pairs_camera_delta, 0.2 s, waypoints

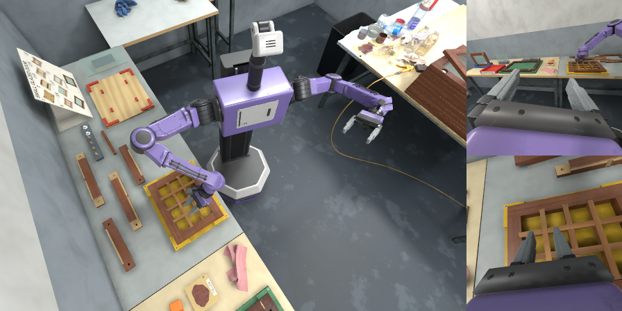R -205 247 1102, -61 66 44, -55 -75 37, 37. L 526 -89 1005, -69 66 -29, -68 -47 56, 94. Base. Camera 1179, 3 -46 -89

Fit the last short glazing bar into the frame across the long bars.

R: position x=+4 y=-38 z=-29 grip=+13 | L: position x=+0 y=+0 z=+0 | base forward=+0 left=+0 turn_left=+0.0
